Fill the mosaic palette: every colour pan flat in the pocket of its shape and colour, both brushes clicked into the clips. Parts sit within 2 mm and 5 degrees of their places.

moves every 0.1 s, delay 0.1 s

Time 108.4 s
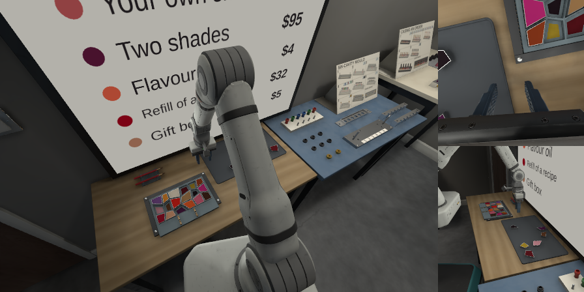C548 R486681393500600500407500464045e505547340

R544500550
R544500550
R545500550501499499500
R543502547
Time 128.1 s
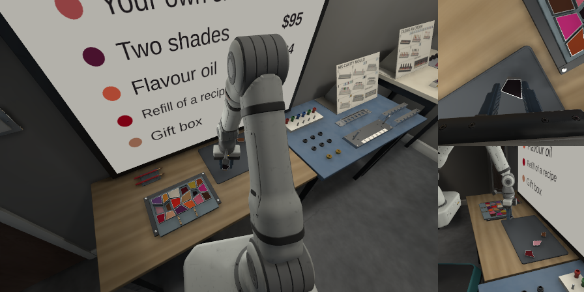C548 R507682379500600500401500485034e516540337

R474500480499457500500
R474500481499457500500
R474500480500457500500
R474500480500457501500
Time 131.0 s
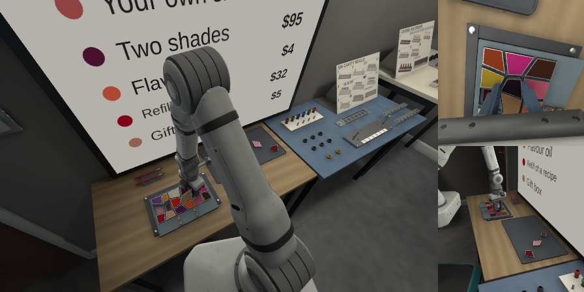C548 R474690354500600500569500428034e492544330

R500500500500500500517
hold
hold
hold
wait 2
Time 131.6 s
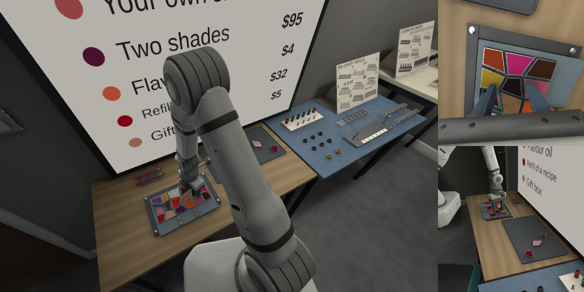C548 R474690354500600500569500428051e492544330

R501496499
R501488499
R505482503500501500500
R514479509500502500500
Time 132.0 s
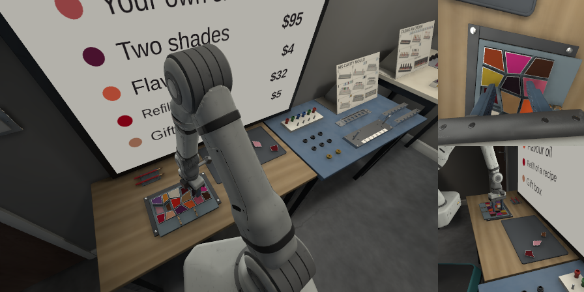C548 R474686354500600500569500428051e494541327

R528483518500504500500
R543488527500505500500
R552494533500506500500
R555498535500506500500
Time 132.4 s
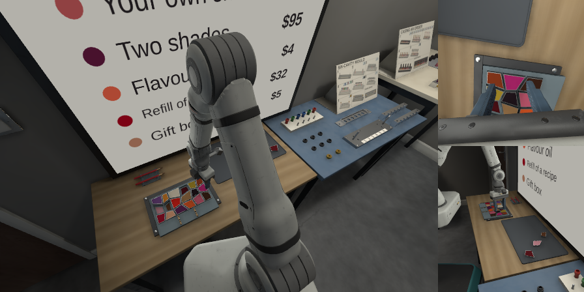C548 R487681362500600500565500424051e502538328

R555500534500506500500
R556500534500506499500
R556500535500506499500
R556500535500506499500
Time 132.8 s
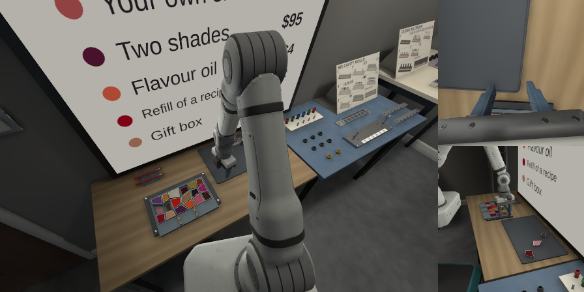C548 R511681378499600500558500418051e520539337

R556500535500506499500
R556500535501506499500
R556500535501506500500
R556501534500506500500
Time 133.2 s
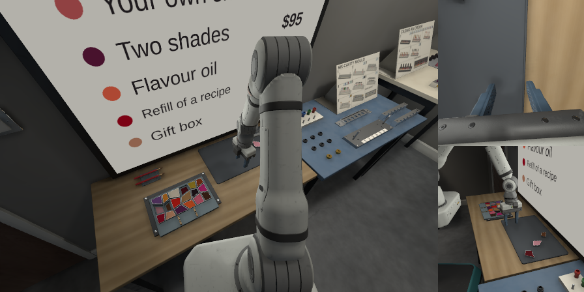C548 R534681392499600500550500414051e534543342

R556500535500506499500
R555500535500506499500
R555500535500506499500
R556501535500506500500
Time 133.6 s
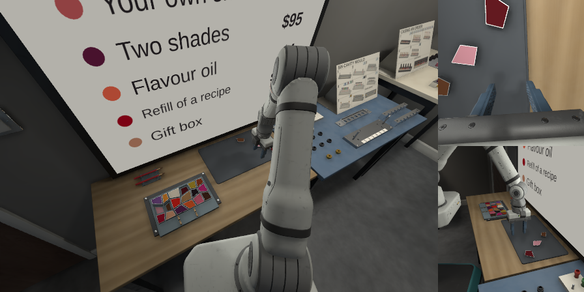C548 R553681404499600499544500410051e543548346

R553502533501506500500
R547505529501506499500
R535510522501506499500
R521516513500505499500
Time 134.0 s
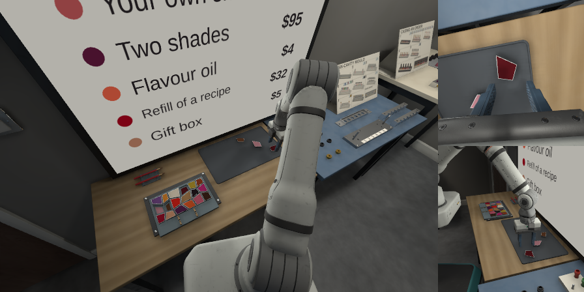C548 R574683416500600500536500407051e555558352

R509515506500503500500
hold
R500502500
hold
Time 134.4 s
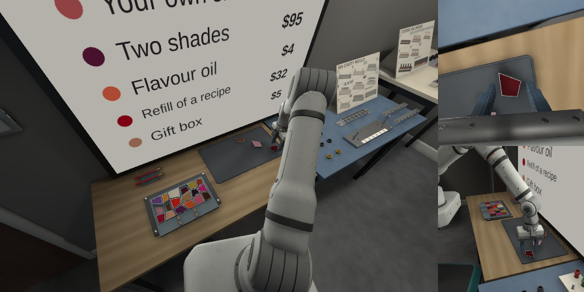C548 R577687419499600499533500406051e558564355

hold
R499504500
R499509500
R500511500
R500509500
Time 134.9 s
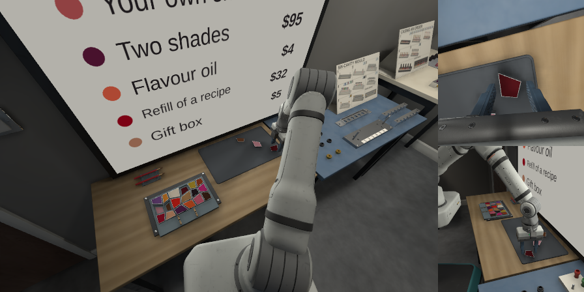C548 R577689419499600500533500406051e558565356

hold
hold
R500500500
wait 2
R500500500500500500460
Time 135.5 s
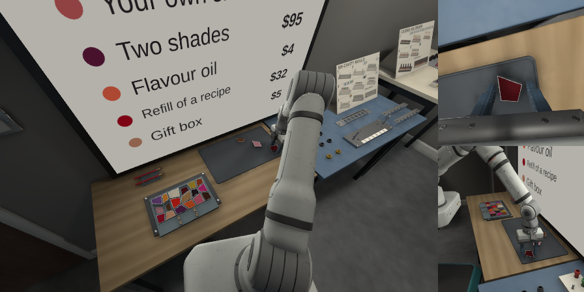C548 R577692419499600500533500406051e559566356

R500500500500500500460
R500500500500500500460
R500499500500500500460
hold
